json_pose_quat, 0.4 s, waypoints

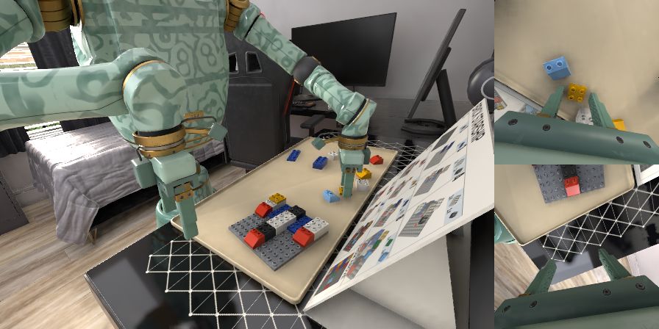R 401 -199 136, -1 0 -100, 99 -10 -1, 80. L 476 247 22, -1 0 -100, -54 84 1, 48. Base. Camera 730 -321 372, -69 59 -42, 67 74 -7
{"right": {"position": [0.401, -0.199, 0.136], "rotation": [0.003, -0.742, -0.671, 0.005], "gripper": 0.080}, "left": {"position": [0.476, 0.247, 0.022], "rotation": [0.005, 0.280, -0.960, -0.003], "gripper": 0.048}, "base": [0.000, 0.000, 0.000]}

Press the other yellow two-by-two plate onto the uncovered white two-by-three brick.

{"right": {"position": [0.401, -0.198, 0.135], "rotation": [-0.002, -0.742, -0.670, 0.002]}, "left": {"position": [0.476, 0.247, 0.018], "rotation": [0.003, 0.280, -0.960, -0.003], "gripper": 0.000}}
